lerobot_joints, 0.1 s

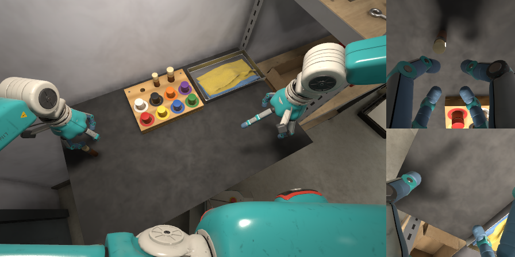R joints 137 26 -115 101 138 -54 55, 369 1 171, 1 0 -100, 95 30 1, 92, tips 0 -53 123, 96 0 108, 0 52 123, -96 0 109. L joints 23 119 -39 110 -66 66 79, 319 555 118, 1 -1 -100, 30 95 -1, 38, tips 0 26 123, 26 0 123, 0 -26 123, -26 0 123. Torso joints 398. Base. Camera 122 248 642, 41 -3 -91, 2 -100 4
{"right_j1.pos": 137.3, "right_j2.pos": 26.1, "right_j3.pos": -115.2, "right_j4.pos": 101.0, "right_j5.pos": 138.4, "right_j6.pos": -54.0, "right_j7.pos": 54.6, "right_grip.pos": 73, "right_thumb_x.pos": 0.0, "right_thumb_y.pos": -53.0, "right_thumb_z.pos": 122.9, "right_index_x.pos": 96.4, "right_index_y.pos": 0.0, "right_index_z.pos": 108.4, "right_middle_x.pos": 0.0, "right_middle_y.pos": 52.4, "right_middle_z.pos": 123.4, "right_ring_x.pos": -95.7, "right_ring_y.pos": 0.0, "right_ring_z.pos": 109.1, "left_j1.pos": 22.6, "left_j2.pos": 119.0, "left_j3.pos": -38.7, "left_j4.pos": 109.7, "left_j5.pos": -66.5, "left_j6.pos": 65.7, "left_j7.pos": 78.9, "left_grip.pos": 30, "left_thumb_x.pos": 0.0, "left_thumb_y.pos": 25.6, "left_thumb_z.pos": 123.1, "left_index_x.pos": 25.6, "left_index_y.pos": 0.0, "left_index_z.pos": 123.0, "left_middle_x.pos": 0.0, "left_middle_y.pos": -26.1, "left_middle_z.pos": 123.1, "left_ring_x.pos": -25.9, "left_ring_y.pos": 0.0, "left_ring_z.pos": 122.8, "t1.pos": 397.7, "forward.pos": 0.0, "left.pos": 0.0, "turn_left.pos": 0.0}

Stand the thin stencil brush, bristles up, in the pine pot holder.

{"right_j1.pos": 137.3, "right_j2.pos": 26.1, "right_j3.pos": -115.2, "right_j4.pos": 100.9, "right_j5.pos": 138.4, "right_j6.pos": -54.0, "right_j7.pos": 54.6, "right_grip.pos": 73, "right_thumb_x.pos": 0.0, "right_thumb_y.pos": -53.0, "right_thumb_z.pos": 123.3, "right_index_x.pos": 96.1, "right_index_y.pos": 0.0, "right_index_z.pos": 108.6, "right_middle_x.pos": 0.0, "right_middle_y.pos": 52.7, "right_middle_z.pos": 123.4, "right_ring_x.pos": -96.7, "right_ring_y.pos": 0.0, "right_ring_z.pos": 108.5, "left_j1.pos": 21.3, "left_j2.pos": 122.3, "left_j3.pos": -43.7, "left_j4.pos": 110.8, "left_j5.pos": -64.2, "left_j6.pos": 59.9, "left_j7.pos": 74.9, "left_grip.pos": 31, "left_thumb_x.pos": 0.0, "left_thumb_y.pos": 25.2, "left_thumb_z.pos": 122.8, "left_index_x.pos": 25.5, "left_index_y.pos": 0.0, "left_index_z.pos": 122.9, "left_middle_x.pos": 0.0, "left_middle_y.pos": -25.8, "left_middle_z.pos": 123.2, "left_ring_x.pos": -26.1, "left_ring_y.pos": 0.0, "left_ring_z.pos": 122.8, "t1.pos": 397.6, "forward.pos": 0.3, "left.pos": 0.0, "turn_left.pos": 0.0}
